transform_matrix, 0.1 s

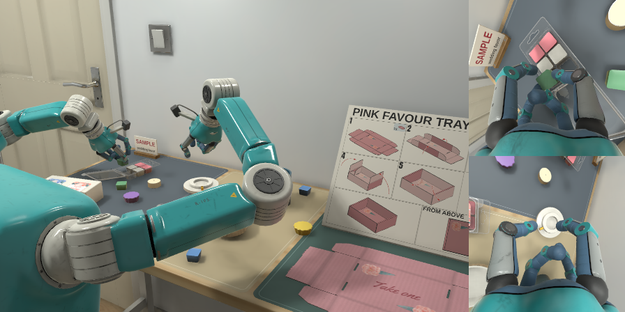R 532 -125 138, 20 53 -83, 93 -35 0, 43, tips 0 -28 123, 28 0 123, 0 28 123, 17 0 79. L 530 181 55, 56 -8 -82, -14 -99 0, 24, tips 0 19 122, 28 0 123, 0 -18 123, 17 0 79. Base. Camera -323 -848 540, 76 54 -35, 57 -82 -2
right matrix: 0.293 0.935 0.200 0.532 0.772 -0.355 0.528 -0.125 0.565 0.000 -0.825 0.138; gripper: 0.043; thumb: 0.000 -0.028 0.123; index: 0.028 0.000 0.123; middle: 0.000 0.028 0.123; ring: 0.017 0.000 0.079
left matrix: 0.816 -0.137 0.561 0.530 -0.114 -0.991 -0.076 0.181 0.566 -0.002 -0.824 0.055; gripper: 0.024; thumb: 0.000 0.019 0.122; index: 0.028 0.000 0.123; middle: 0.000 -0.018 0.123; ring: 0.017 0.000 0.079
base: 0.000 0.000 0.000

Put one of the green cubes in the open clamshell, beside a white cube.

right gripper: 0.044; thumb: 0.000 -0.029 0.123; index: 0.028 0.000 0.124
left matrix: 0.816 -0.136 0.561 0.531 -0.113 -0.991 -0.076 0.181 0.566 -0.002 -0.824 0.051; gripper: 0.009; thumb: 0.000 0.014 0.121; middle: 0.000 -0.011 0.120
